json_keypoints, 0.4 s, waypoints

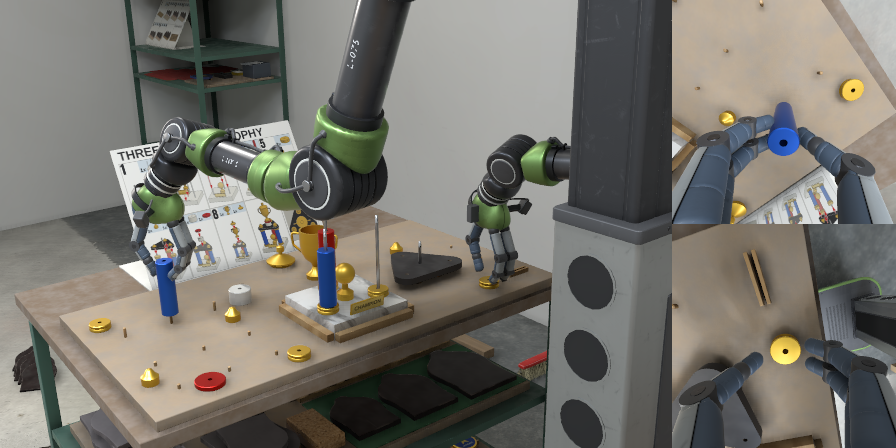R 356 -201 50, -1 0 -100, -98 18 1, 45, tips 0 -32 145, 12 31 146, -12 31 147. L 599 338 123, 0 0 -100, 77 64 0, 20, tips 0 20 145, 12 -19 147, -12 -16 146. Base. Camera -659 840 638, 78 -54 -32, -58 -82 -4
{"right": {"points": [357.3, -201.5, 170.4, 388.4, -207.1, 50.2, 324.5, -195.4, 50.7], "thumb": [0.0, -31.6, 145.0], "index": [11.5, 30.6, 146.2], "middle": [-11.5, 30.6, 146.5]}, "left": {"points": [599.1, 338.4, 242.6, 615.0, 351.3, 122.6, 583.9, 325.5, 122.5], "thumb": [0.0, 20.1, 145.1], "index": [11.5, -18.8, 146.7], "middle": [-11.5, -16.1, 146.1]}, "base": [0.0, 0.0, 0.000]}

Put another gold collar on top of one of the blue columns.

{"right": {"points": [357.2, -201.8, 170.4, 388.4, -207.3, 50.1, 324.3, -195.5, 50.6], "thumb": [0.0, -31.7, 145.0], "index": [11.5, 30.1, 146.0], "middle": [-11.5, 30.7, 146.5]}, "left": {"points": [571.6, 292.0, 293.8, 582.2, 299.9, 173.8, 561.7, 284.3, 173.8], "thumb": [0.0, 9.1, 141.1], "index": [11.5, -9.1, 143.8], "middle": [-11.5, -8.1, 143.3]}, "base": [0.0, -0.1, 0.000]}
